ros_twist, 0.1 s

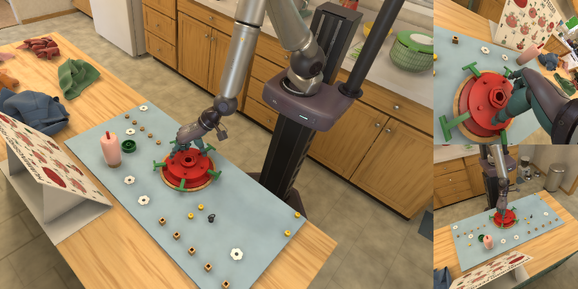R 480 -153 87, 0 -1 -100, 78 -62 1, 72, tips 15 -12 123, 15 106 123, 6 44 74, -10 40 66, -21 39 60. Base. Camera 987 322 843, -58 -41 -71, -64 76 9

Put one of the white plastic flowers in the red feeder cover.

twist: {linear: {x: 0.034, y: -0.018, z: 0.096}, angular: {x: 0.00, y: 0.01, z: 0.09}}
gripper: {position: 0.072}
thumb: {thumb_x: 0.000, thumb_y: 0.000, thumb_z: 0.000}
index: {index_x: 0.000, index_y: 0.000, index_z: 0.000}
middle: {middle_x: 0.000, middle_y: 0.000, middle_z: 0.000}
ring: {ring_x: 0.000, ring_y: 0.000, ring_z: 0.000}
little: {little_x: 0.000, little_y: 0.000, little_z: 0.000}
cmd_vel: {linear: {x: 0.000, y: 0.000}, angular: {z: 0.00}}
